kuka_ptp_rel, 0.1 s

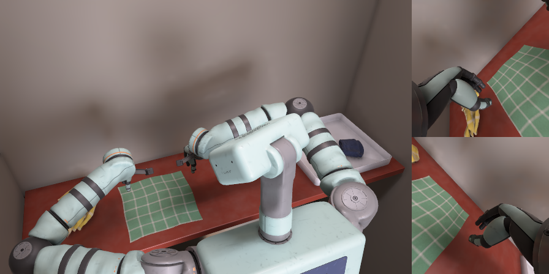R joints 114 34 -86 103 96 -96 127, 512 37 151, 0 0 -100, 100 -1 0, 24, tips 13 21 104, 18 58 106, 4 58 106. L joints 61 77 -35 124 92 -99 89, 508 254 153, 0 0 -100, -100 0 0, 24, tips 13 -21 104, 18 -58 105, 4 -57 105. Torso joints 190. Base. Camera -274 274 947, 73 -27 -63, -35 -94 -1

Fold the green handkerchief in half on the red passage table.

R: PTP_REL {A1 -0.07, A2 0.20, A3 0.02, A4 0.17, A5 -0.08, A6 0.07, A7 -0.03}
R: GRIP(23.9)
L: PTP_REL {A1 0.25, A2 -0.17, A3 -0.17, A4 0.00, A5 0.05, A6 -0.29, A7 0.23}
